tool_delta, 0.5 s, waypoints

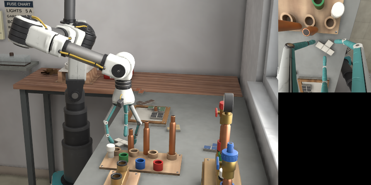R -56 614 1349, 0 100 0, -82 0 58, 78, tips 0 -45 200, 40 23 200, -38 22 199. Base. Camera 645, 0 30 95, 100 0 0

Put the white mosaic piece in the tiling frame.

R500499515500500500499t500500500i500500500m500500500 B500500500
